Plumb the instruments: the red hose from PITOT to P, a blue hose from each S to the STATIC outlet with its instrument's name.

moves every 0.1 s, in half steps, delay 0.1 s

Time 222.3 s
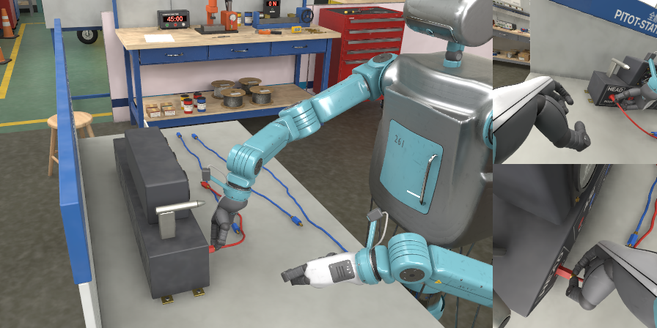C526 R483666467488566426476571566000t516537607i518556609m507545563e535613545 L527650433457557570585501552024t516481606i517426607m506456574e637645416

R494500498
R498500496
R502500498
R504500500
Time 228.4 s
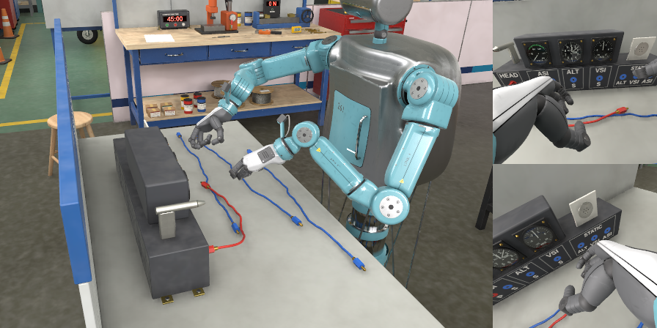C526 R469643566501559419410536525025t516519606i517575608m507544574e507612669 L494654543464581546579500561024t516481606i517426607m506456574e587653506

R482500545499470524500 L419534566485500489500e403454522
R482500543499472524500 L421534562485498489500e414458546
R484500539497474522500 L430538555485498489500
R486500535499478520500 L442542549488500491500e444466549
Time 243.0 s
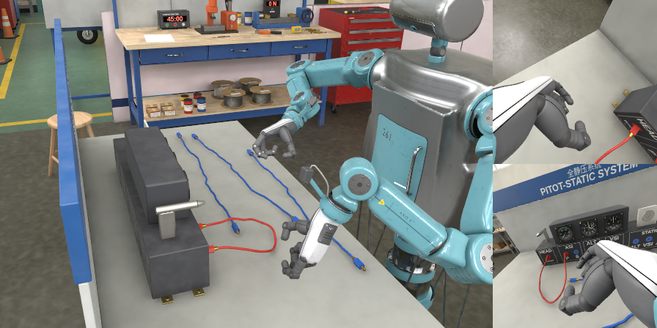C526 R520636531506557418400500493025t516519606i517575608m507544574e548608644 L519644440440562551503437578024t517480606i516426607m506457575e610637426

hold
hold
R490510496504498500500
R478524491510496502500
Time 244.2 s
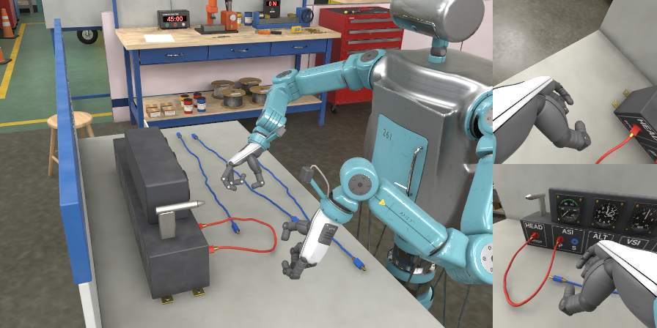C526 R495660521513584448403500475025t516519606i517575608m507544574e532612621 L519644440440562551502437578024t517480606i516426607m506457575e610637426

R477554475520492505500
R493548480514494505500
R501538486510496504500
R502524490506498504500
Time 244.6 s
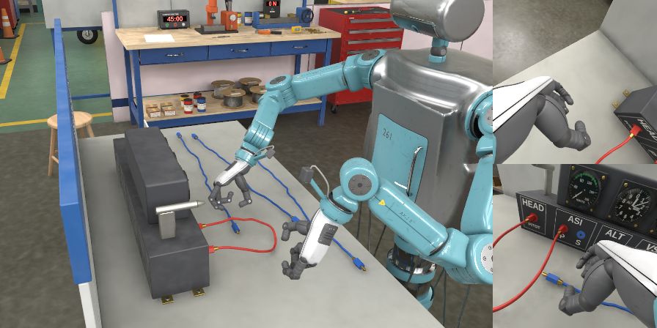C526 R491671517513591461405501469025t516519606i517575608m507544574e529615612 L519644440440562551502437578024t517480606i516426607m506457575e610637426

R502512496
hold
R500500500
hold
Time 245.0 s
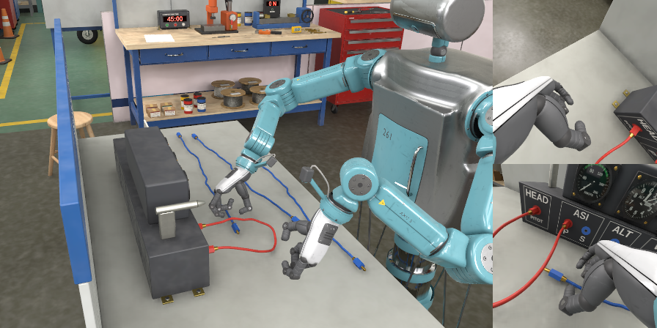C526 R491673516512592463405500469025t516519606i517575608m507544574e529616611 L519644440440562551503437578024t517480606i516426607m506457575e610637426

hold
hold
hold
R500500502
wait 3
R500508496t500504500i500495500 L498500504
R502518490 L498500508498502502500
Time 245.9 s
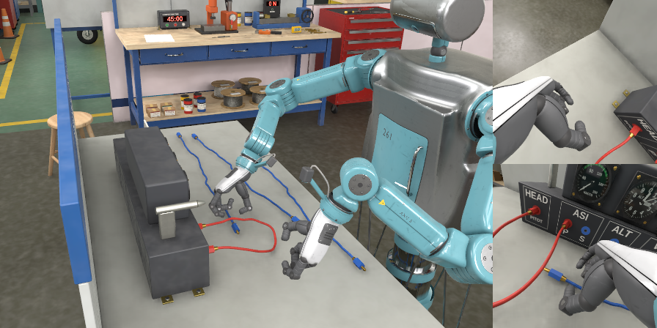C526 R491673516512592463405500469025t516519606i517574608m507544574e529616611 L519644440440562551502437578024t517480606i516426607m506457575e610637426

R505526486i500495500 L497502512496506502500
R505526484i501495500 L495502516496508502500
R503522488i501495500 L491502522494508504500
R502518496t501503500i501495500 L489502529492510504500
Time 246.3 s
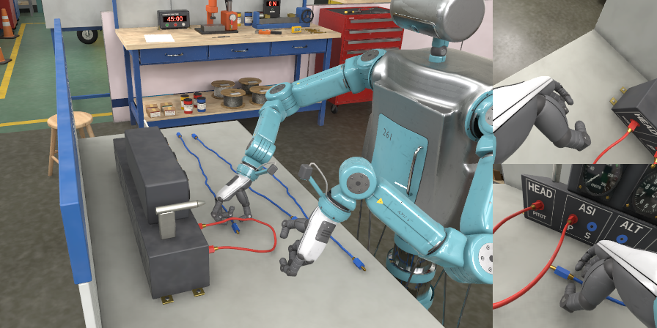C526 R492678513512592463405500469018t516523606i517568608m507544574e530619608 L518645443441562552507439579024t517480606i516426607m506457575e610637426

Rt501503500i501495500 L490502534492512504500
Rt500504500i500495500 L488502537490514506500
Rt500504500i500495500 L486502537490514506500
Rt500504500i500495500 L488502537490514506500
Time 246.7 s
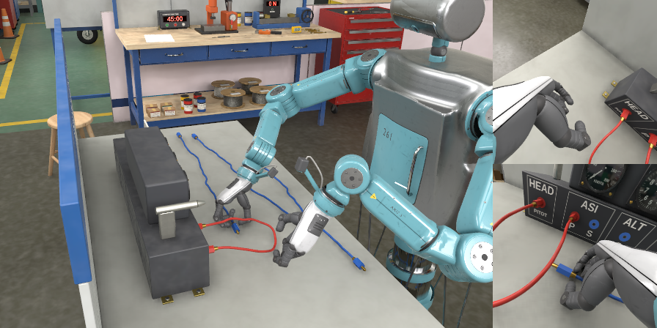C526 R492680513512592463405500469011t517527606i518561608m507544574e530620607 L515645451444563554518446582024t517480606i516426607m506457575e607638429

Rt500504500i500495500 L488502537490514506500
Rt500504500i501495500 L488504537492514508500
Rt500504500i501495500 L488504539492514508500
Rt500504500i501495500 L488504539492514508500
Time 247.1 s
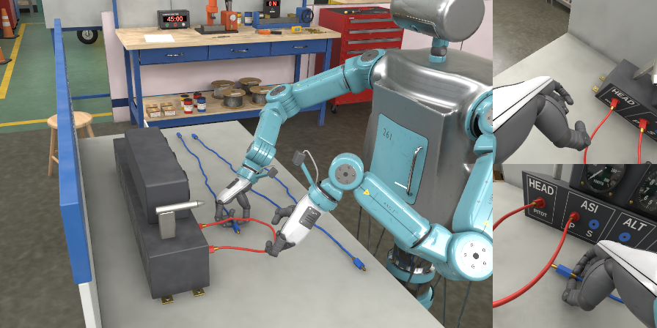C526 R492680513512592463405500469004t518531606i519556608m507544574e530620607 L513646458446564555528452583024t517480606i516426607m506457575e606639431

R498496502500502498500t500504500i500495500 L486502539490514508500
R498490508500504498500t500501500i500499499e494488504 L486502537492514508500
R493480524502508496500t500504498i500496497m500500498 L488502537492514508500
R490476540502514494500t500505498i501495497m500500497 L488504537492514508500e492500504
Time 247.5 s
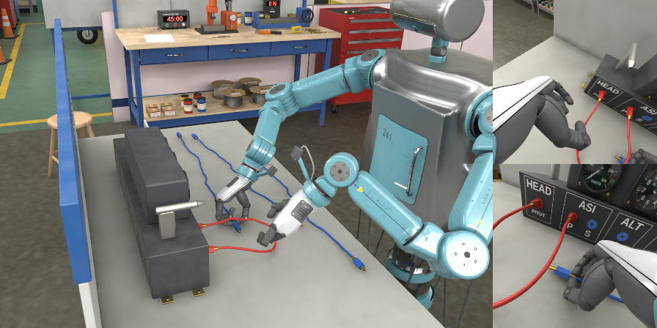C526 R492679514512592463404501471001t518533607i519554608m507544574e529619608 L510647466448564556539459582024t517480606i516426607m506457575e604640433

R484474549502520490500 L488502539492514508500
R482476553501524488500m500500497 L488504537492514508500
R480476547501528484500m500500497 L488504537494514510500
R482476539501532482500m500500497 L488504539494514510500
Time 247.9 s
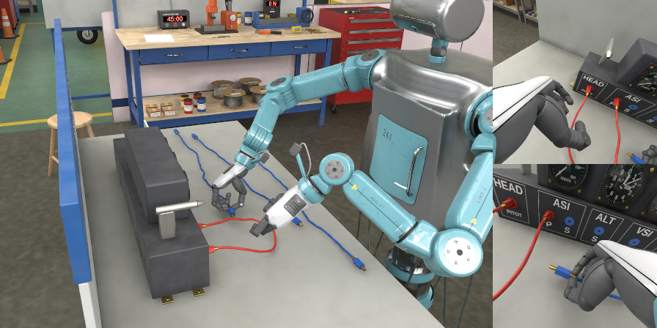C526 R488673525514591461401511489000t518534607i519553608m507544570e530615615 L507647475450564558552468579024t517480606i516426607m506457575e602641436

R481478533501532482500 L490504536494514510500
R479478533501532484500m500500497 L488504537494514510500
R479478533499532484500 L488504539494514510500
R479476533497532484500 L488502539494514510500
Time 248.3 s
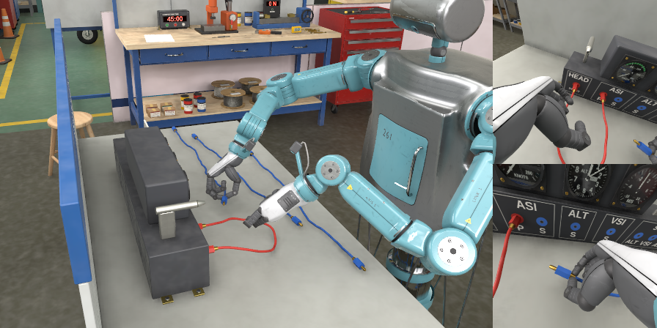C526 R484668532516590458403522510000t518534607i519553608m507544567e530613617 L505648482451563560561475575024t517480606i516426607m506457575e601642438

R481476533497532484500m500501498 L488504537494514510500
R481476533497532484500e498482508 L488504537494514510500
R481478533495532484500e498482508 L488504537496514510500
R479482533493532484500e498484508 L488502537496514510500
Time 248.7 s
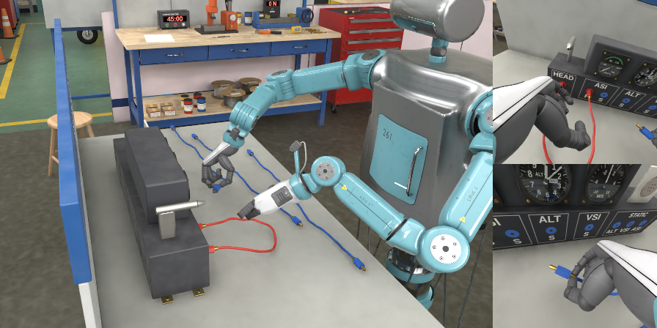C526 R480663539515586451413535534000t518534607i519553608m507545565e529609619 L502649492453562563571483569024t517480606i516426607m506457575e600642441

R479490527493532484500e500494504 L488502537496514510500
R479498523493532484500 L488502537497514512500
R479506519491532486500 L488504537497514512500
R477510515489534488500 L490504536496514510500e490500506
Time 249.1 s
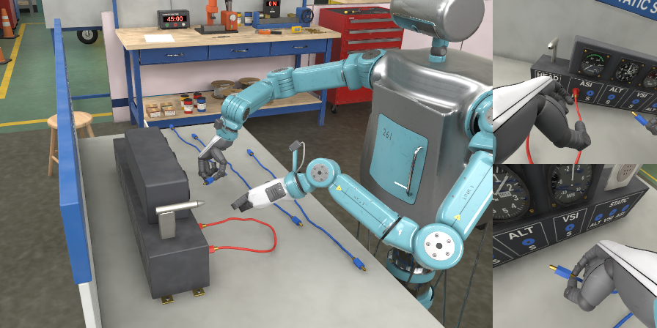C526 R475661544512581443427546551000t518534607i519553608m507545565e530608619 L499649500455560566579491561024t517480606i516426607m506457575e598643444

R479514513489534486500 L490504534498512510500e490498506
R479514513489532486500 L489502529498512510500
R479512515487532489500 L491502524498510508500
R479512515488532491500 L493502520498508506500
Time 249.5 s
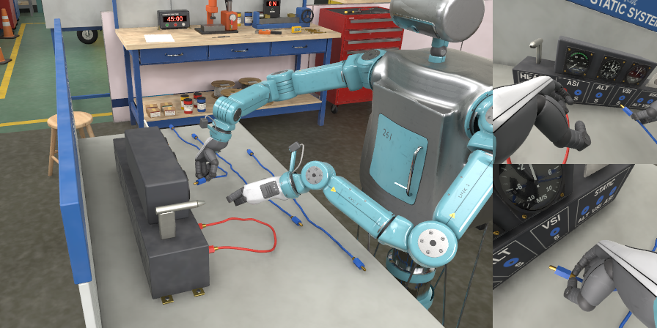C526 R470664547504575434446557562000t518534607i519553608m507545565e530610618 L497650506457558569584498554024t517480606i516426607m506457575e596643446

R479514515488532491500 L495502514
R479514513488532493500 L496500508500502502500
R477512513486530493500 L498500504500502502500
R476512509488528493500 L500500502
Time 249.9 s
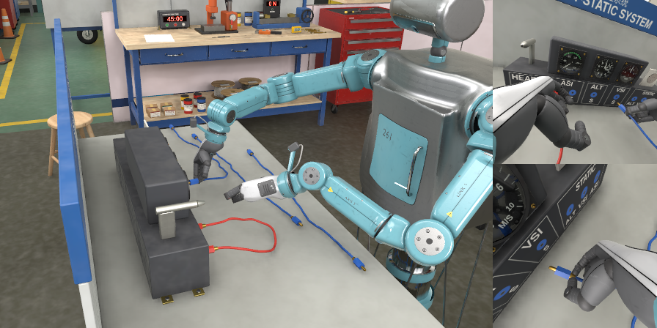C526 R466666549494569428463565566000t518534607i519553608m507545565e530612618 L496650508458557570585500552024t517480606i516426607m506457575e596643447

R474508503492520494500
R474504497496512498500
R478502495498506500500
R486500495
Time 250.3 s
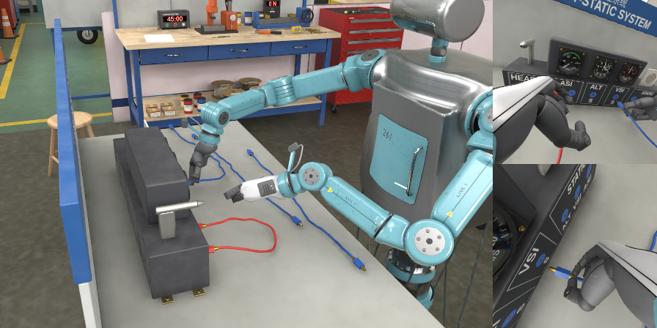C526 R459668549487565425474570566000t518534607i519553608m507545565e529614614 L496650509458557570586500552024t517480606i516426607m506457575e596643447

R492500498
hold
hold
hold
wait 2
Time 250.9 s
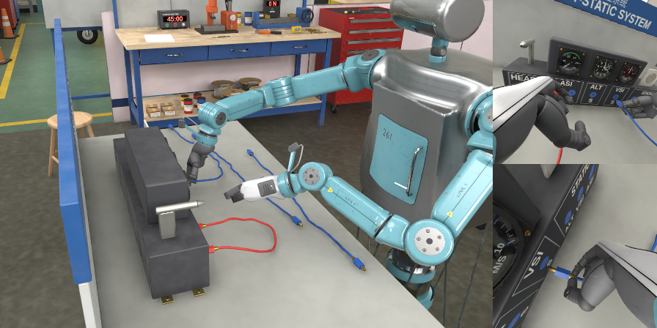C526 R458668549487565425474570566000t518534607i519553608m507545565e529614613 L496650509458557570586500552024t517480606i516426607m506457575e596643447

hold
L500498502
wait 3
R498498500
R494496502
R490492502
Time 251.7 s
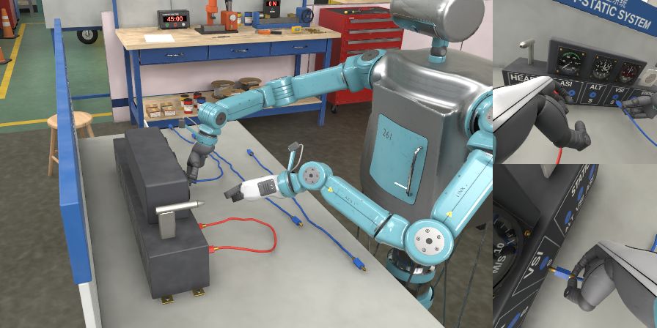C526 R458668549487565426474570566000t518534607i519553608m507545565e529614613 L496650509458557570586500552024t517480606i516426607m506457575e595643447

R488492503
R488496501
R490498498
R492500496
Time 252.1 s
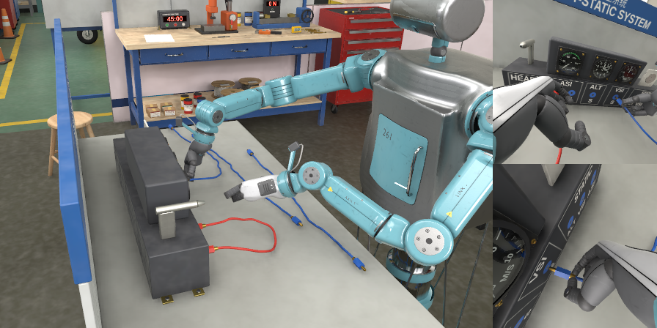C526 R456667550487565425474570566000t518534607i519553608m507545565e528613611 L496650509458557570586500552024t517480606i516426607m506457575e595643447

R494500496
R496500498
hold
Rt501505498i501494497m500500499
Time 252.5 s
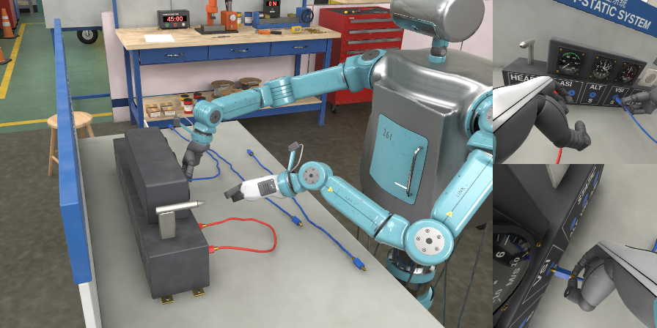C526 R455667549487565426474570566000t517534607i519554608m507545565e527613610 L497650509458557570586500552024t517480606i516426607m506457575e595643447

Rt501506497
Rt501507497i501492496
R498498496t502511494i503489493
R498498492t502515492i503485491m500500499
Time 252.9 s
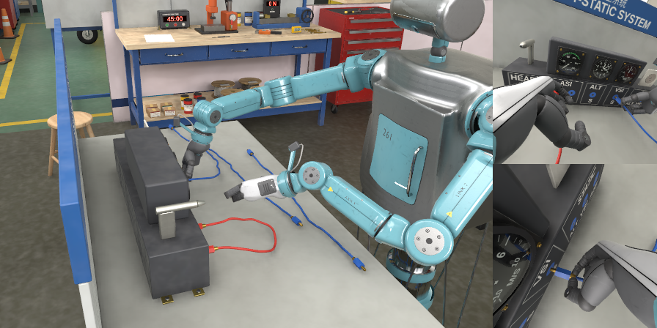C526 R455666549487565426474570566000t517534606i519553608m507545564e527613610 L497650509458557570586500552024t517480606i516426607m506457575e595643447

R497496488
R495496488i503486491
R492496490
R486494491498500500500
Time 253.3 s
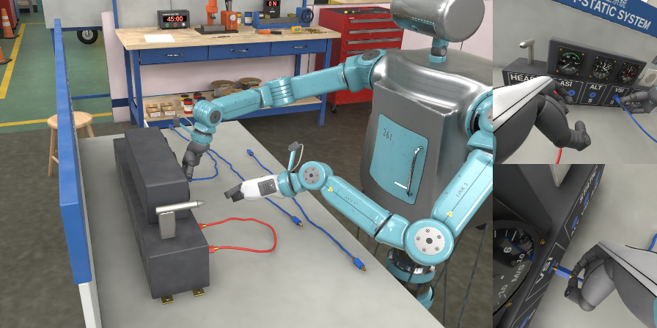C526 R455666548487566426475570567000t517535606i519553608m507545563e527613609 L497650509458557570586500552024t517480606i516426607m506457575e595643447

R479492489 L498502498
R479492487
R477488485
R473486483
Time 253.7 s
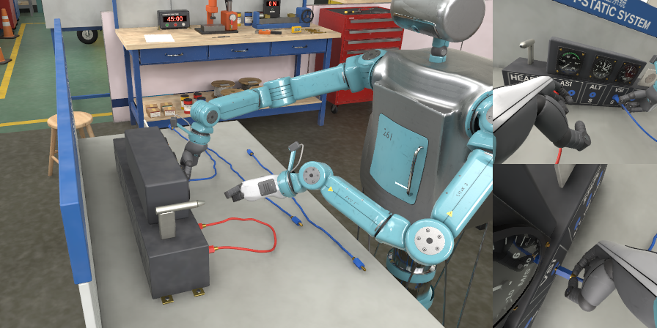C526 R453666548487566426476571567000t516535606i519553608m507545563e526612607 L497650509458557570586500552024t517480606i516426607m506457575e595643447

R475488485
hold
hold
R486490493e496488498
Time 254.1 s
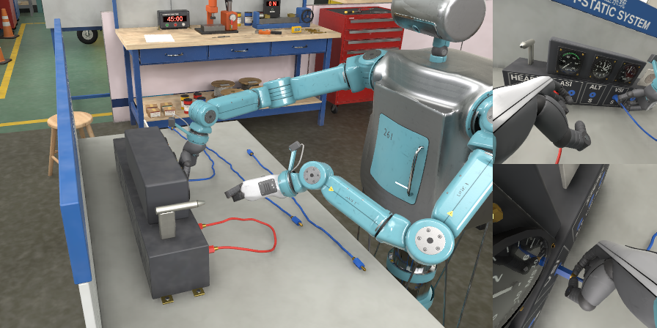C526 R453666547487566426476571567000t516536606i519554608m507545563e526612605 L497650509458557570586500552024t517480606i516426607m506457575e595643447

R494494496
R496498496
R500498498
R502498498
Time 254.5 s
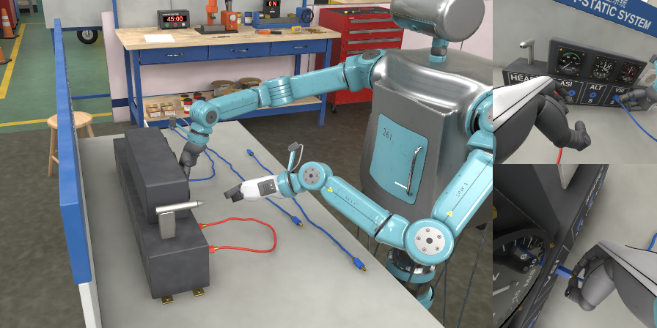C526 R453666547487565425475571566000t517536606i519553608m507545563e526612607 L496650509458557570586500552024t517480606i516426607m506457575e596643447

R504498500
hold
hold
hold
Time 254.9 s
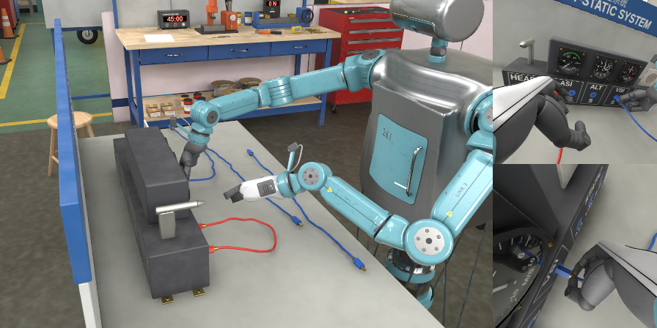C526 R453666547487565425475571566000t517536606i519553608m507545563e526612607 L496650509458557570586500552024t517480606i516426607m506457575e596643447

Rt502512493i503488492
Rt500501498i500501497m499499504
Rt499489500i498516499m499499506
Rt499486499i498520499m499499509
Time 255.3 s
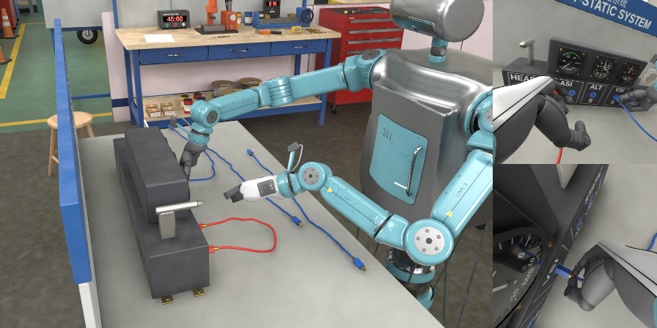C526 R453666547487565425475571566001t517534606i519557607m506544566e526612607 L496650509458557570586500552024t517480606i516426607m506457575e596643447

Rt499487500i498520500m500500507
Rt500491501i499510500m500500505
R500502500t500496501i500503501
Ri500499500
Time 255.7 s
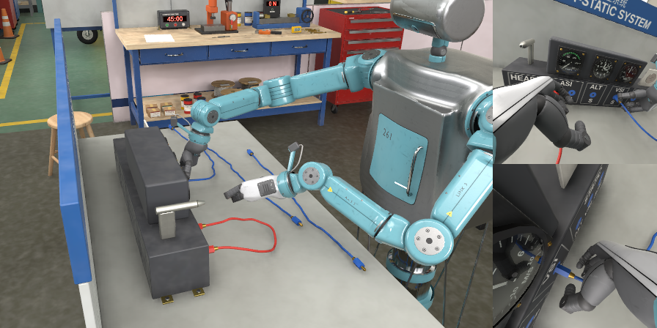C526 R453666547487565425475571566024t517521606i517575607m506544573e526612608 L496650509458557570586500552024t517480606i516426607m506457575e596643447

R500500502i500499500
R502498504
R506492510502498500500
R513484517502494502500
R519474523504488502500
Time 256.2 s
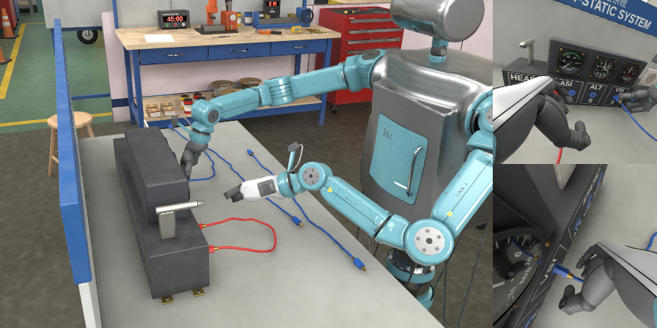C526 R454665548487565425474570566024t517520607i517574607m506544574e527611609 L496650509458557570586500552024t517480606i516426607m506457575e596643447

R527466529508480504500
R533462525510474506500
R543468516512468507500
R550476500512466507500
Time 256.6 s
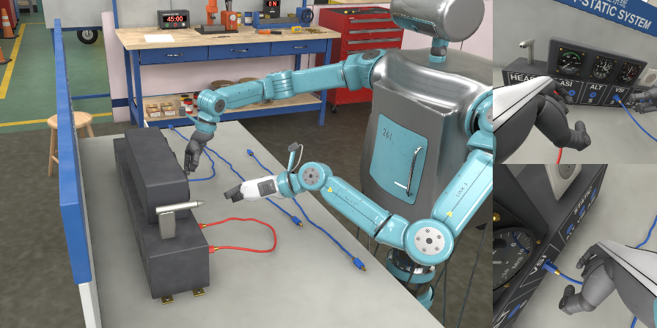C526 R460659553495569428464566566024t517520607i517574607m506544574e529608617 L496650509458557570586500552024t517480606i516426607m506457575e596643447

R556484488510466510500
R557490481510466510500
R557492479510466510500
R557492477510466510500
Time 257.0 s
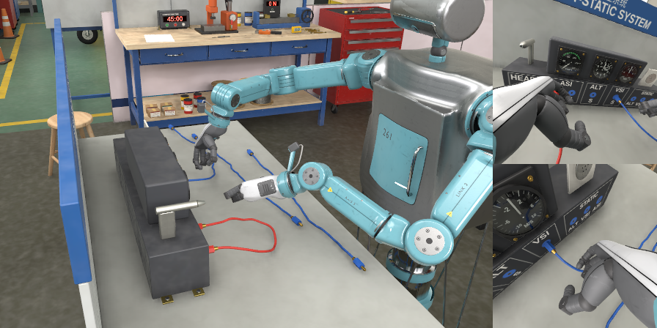C526 R473655552508576435441556558024t517520607i517574607m506544574e532607625 L496650509458557570586500552024t517480606i516426607m506457575e596643447

R557492479511466512500
R557494479509466512500e505490514
R557494479507466512500
R557492477507466512500
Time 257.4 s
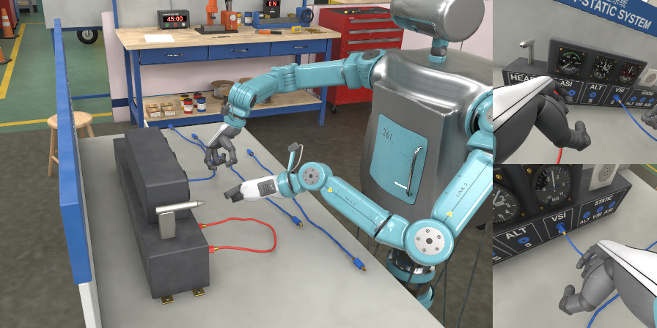C526 R484654548515581443425547547024t517520607i517574607m506544574e533605627 L496650509458557570586500552024t517480606i516426607m506457575e595643447

R559492477507466514500
R559498477507466514500
R557504477505466514500
R555510474503466514500
